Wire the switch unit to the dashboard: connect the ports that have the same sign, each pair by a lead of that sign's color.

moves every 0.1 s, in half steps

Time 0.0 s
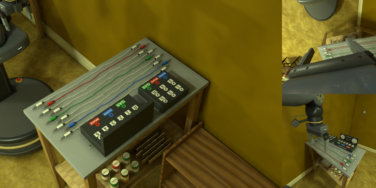C549 R361750577499600500567501574110e293680626

hold
B502502500
B506508499
B513517497
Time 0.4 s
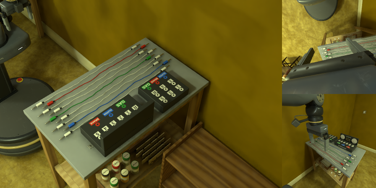C549 R363749577500600500568500574110e294680626

R503500500 B519525496
B525532495
B530539494
B533544493
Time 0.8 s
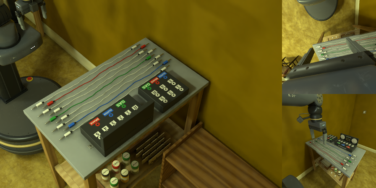C549 R381749579499600500569501573110e311680629

B537548493
B540551493
B541554492
B541554491
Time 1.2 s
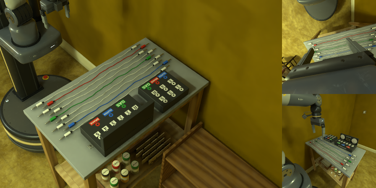C549 R404750581499600500570501571110e338680633

B540552492
B539550492
B536547493
B532542494
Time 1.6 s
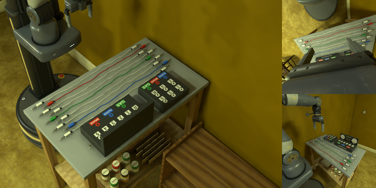C549 R433750584499600500572501569110e366680636

B528537495
B523529495
B518523496
B511515498
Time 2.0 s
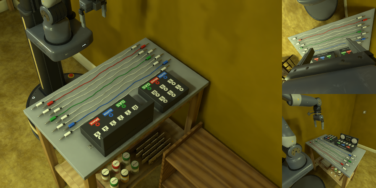C549 R447750584499600500573501568110e383680638

B504506499
hold
hold
hold
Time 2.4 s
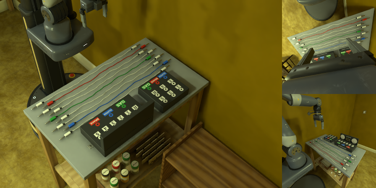C549 R448749584499600500573501568110e384680638

hold
R500500500
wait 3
R499508499e500508500
R499524499e500524500
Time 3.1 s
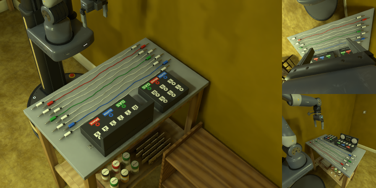C549 R448750584499600500573501568110e384680638

R500538500e500538500
R500548500e500544500
R499552499e500544500
R499548499e500544500
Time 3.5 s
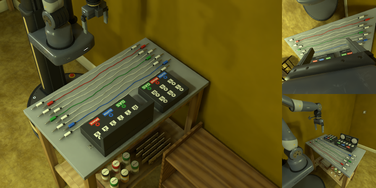C549 R448760584499600500573501568110e385689638

R499542501e500542500
R499534501e499540501
R499520499e499534501
hold
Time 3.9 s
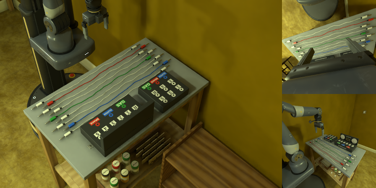C549 R448768584499600500573501568110e384698638

hold
hold
hold
hold
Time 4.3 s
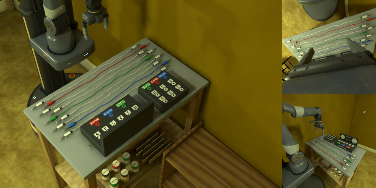C549 R448768584499600500573501568110e384698638

R493510471500496503460
R487522439500490506460
R482530413501476513460
R480534404499462520460
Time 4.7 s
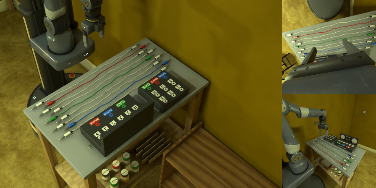C549 R445772571493600500564505577085e391698633

R480534402501454524460
R480532404499452525460
R480532404499452525460
R479532407499452525461
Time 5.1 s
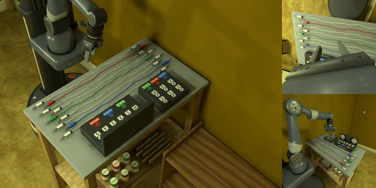C549 R441780550475597495531513594049e403700618

R479532407500452527500
R479532407499452528500
R481530409499452525500
R481530409499452525500
